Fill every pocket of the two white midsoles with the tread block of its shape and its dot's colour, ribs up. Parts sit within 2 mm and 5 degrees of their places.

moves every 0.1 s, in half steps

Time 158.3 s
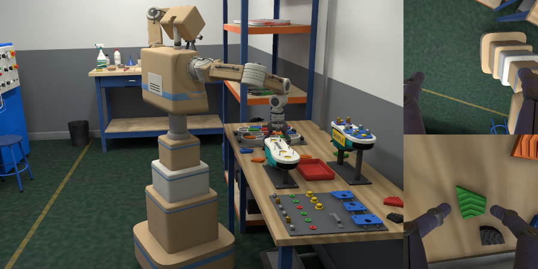C518 R584659673500600500402500518054t500464646i500535646e551566639 L480571867500600500549500413126t500575646i500426647e426505854

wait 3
R496496502
R496494502
hold
hold
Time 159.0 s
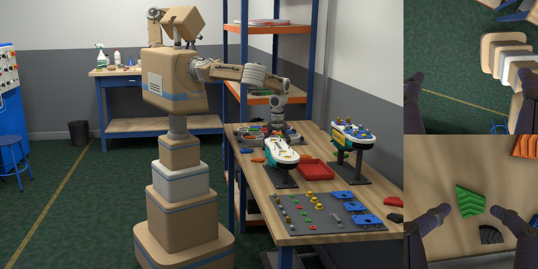C518 R584659673500600500402500518054t500464646i500535646e551566639 L480571867500600500549500413126t500575646i500426647e426505854

hold
R496508502t500505500i500495500
R494516502498498500500
R496516500t500505500i500495500e504510504 Le502500500
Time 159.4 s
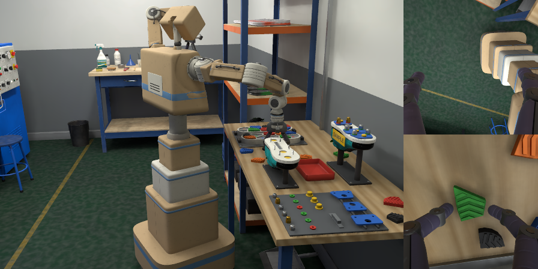C518 R584661674499600500401500517048t500467646i500532647e552566640 L480571867500600500549500413126t500575646i500426647e426505854

R498512500500498498500t500505500i500495500
R496508500t500505500i500495500
R498500500t500505500i500495500
Rt500502500i500498500
Rt500505498i500493498
Rt500508498i500488497
